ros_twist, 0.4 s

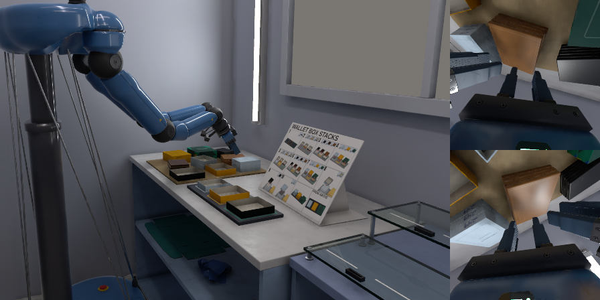R 725 69 87, 59 18 -79, 12 94 31, 33. L 746 147 86, 41 -45 -79, 37 88 -30, 33. Base. Camera -195 -1681 513, 43 88 -21, 90 -44 1

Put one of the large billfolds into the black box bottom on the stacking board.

right_twist: {linear: {x: 0.001, y: -0.002, z: -0.015}, angular: {x: 0.00, y: 0.00, z: -0.02}}
right_gripper: {position: 0.033}
left_twist: {linear: {x: 0.002, y: -0.003, z: -0.014}, angular: {x: 0.00, y: 0.00, z: 0.00}}
left_gripper: {position: 0.033}
cmd_vel: {linear: {x: 0.000, y: 0.000}, angular: {z: 0.000}}
